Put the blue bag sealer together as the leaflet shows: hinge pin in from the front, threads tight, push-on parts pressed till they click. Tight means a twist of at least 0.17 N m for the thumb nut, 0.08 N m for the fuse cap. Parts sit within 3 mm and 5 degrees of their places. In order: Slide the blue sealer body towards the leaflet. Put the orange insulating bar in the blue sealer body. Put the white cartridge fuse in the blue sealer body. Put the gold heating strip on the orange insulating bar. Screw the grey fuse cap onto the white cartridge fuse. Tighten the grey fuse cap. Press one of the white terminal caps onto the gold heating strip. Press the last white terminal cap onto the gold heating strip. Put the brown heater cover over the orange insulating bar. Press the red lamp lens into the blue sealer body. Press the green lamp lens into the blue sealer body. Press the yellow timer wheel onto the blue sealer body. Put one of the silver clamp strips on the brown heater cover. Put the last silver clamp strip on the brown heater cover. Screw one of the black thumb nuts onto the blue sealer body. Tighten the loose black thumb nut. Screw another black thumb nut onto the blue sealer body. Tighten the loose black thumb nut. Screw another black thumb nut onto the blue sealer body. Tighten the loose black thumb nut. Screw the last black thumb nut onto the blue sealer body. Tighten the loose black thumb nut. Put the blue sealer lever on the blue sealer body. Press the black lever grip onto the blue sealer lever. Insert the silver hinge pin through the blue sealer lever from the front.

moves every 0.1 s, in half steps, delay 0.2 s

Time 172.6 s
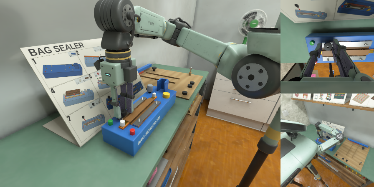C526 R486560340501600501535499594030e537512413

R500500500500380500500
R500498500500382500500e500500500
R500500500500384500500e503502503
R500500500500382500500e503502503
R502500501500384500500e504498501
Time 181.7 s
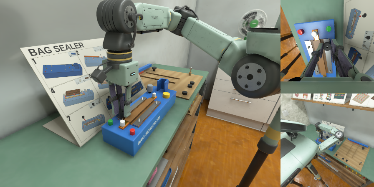C526 R486560340499600501436499577022e541501411

R501500498500618500500e497500497
R501500498500616500500e498500499
R499500498500616500500e496502499
R499500498500616500500e496502499
R499500498500618500500e498500499
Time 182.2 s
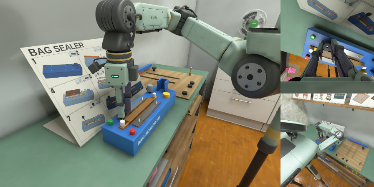C526 R486560340500600501537499593022e541501411

R499500498500618500500e499502502
R499500498500620500500e498502499
R498500499500622500500
R498500499500612500500e512466493
R500500500500574500500
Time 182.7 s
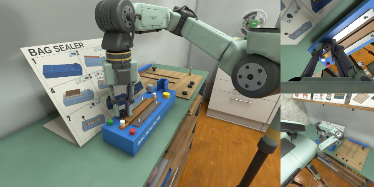C526 R486560340501600500599499514023e541500411

R501500498500530500510
R501500498500506500508
hold
hold
R500500500500492500500
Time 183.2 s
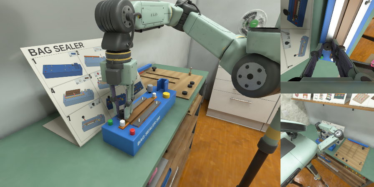C526 R486561340501600500596499471031e542496410

R500500500500452500500
R500500500500410500500
R500500500498386499500e484552512
R501500498500380500500
R501502498500380500500
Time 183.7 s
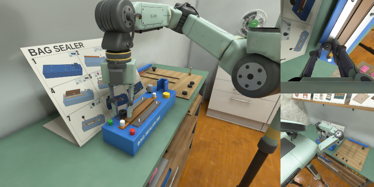C526 R486560340501600500599499513031e540502411

R501500498500382500500
R500500500500384500500e484544504
R500500500500382500500e491524502
R500502500502382501500e498502499
R502500501502380501500
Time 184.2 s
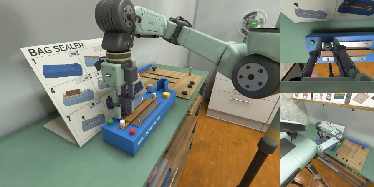C526 R486560340500600500536500593031e537513413

R504500501500384500500e502502501
R500502500500382500500
R500500500500382500500e506492502
R500500500500384500500e506494502
R501500502500382500500
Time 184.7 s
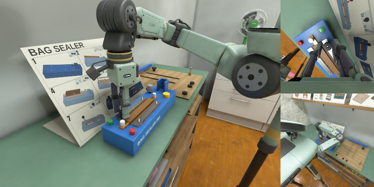C526 R486560340499600501435499576031e537513413

R501500502500382500500e502502501
R498500501500382500500
R499500502500382500500e504496501
R500502500500384500500e502498501
R500500500500382500500e500500500
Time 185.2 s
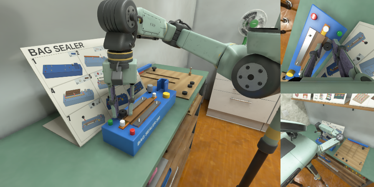C526 R486560340499600500402499479031e537514413

R498500499500382500500e502496501
R498500501500390500469
R499500502500428500500
hold
hold
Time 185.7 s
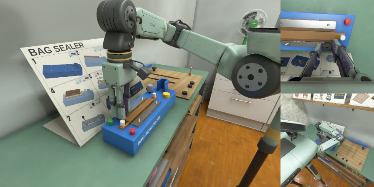C526 R486560340500600499466499406029e537516413

hold
hold
hold
hold
R501500498500508500500
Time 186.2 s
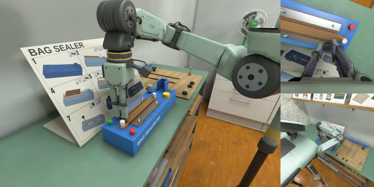C526 R486561340500600499470499405022e537516413

R501500498500548500500
R501500498500592500500
R500500500500616500500
R500500500500624500500
R500500500500624500500
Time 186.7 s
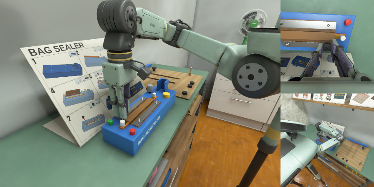C526 R486561340500600500434499425022e539510413

R501500498500622500500
R501500498500620500500e508472494
R501500498499622502500e505482495
R501500498499622502500e500500500
R501500498500622500500e499496498
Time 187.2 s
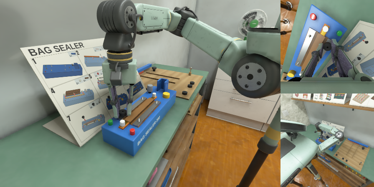C526 R486561340500600500403500524022e542501411

R499500498500620500500e496502499
R499500498500622500500e499496498
R501502498500620500500e496502499
R503502497500622500500e499496498
R501502496500620500500e496502499
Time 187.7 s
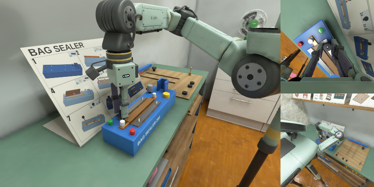C526 R486561340500600501476500597023e541501411

R499502498500620500500e499498498
R501500498500618500500e498506501
R501500496500622500500e500498500
R499502496498624499500e499504502
R499502498498612499500e502500501
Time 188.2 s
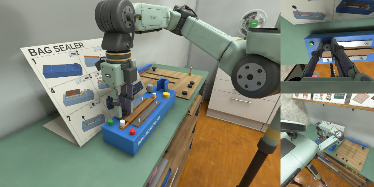C526 R486561340501600501574499567022e541501411

R499502498500574500500
R499502496500532500500
hold
hold
R499500496498532501500e502494499
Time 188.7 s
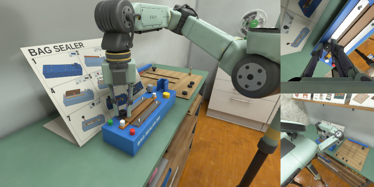C526 R486561340501600501600499509022e541500411

R499500496499556502500
R499500496499544502500
hold
hold
R497500497498504501510
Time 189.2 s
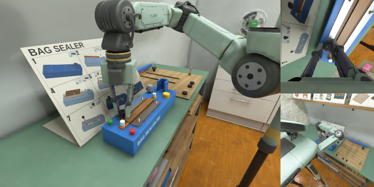C526 R486561340501600500599499484022e542497410

R497500497498504501508
hold
R500502500
R502502501500494500500
R502502501502460501500
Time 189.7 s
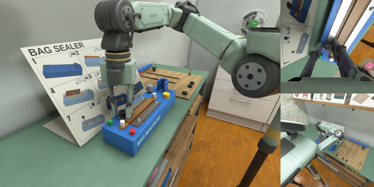C526 R485561340501600499598499482032e542497410

R500502500502426501500
R500502500500406500500e483544508
R500502500500402500500
R500502500500404500500
R500502500500410500469
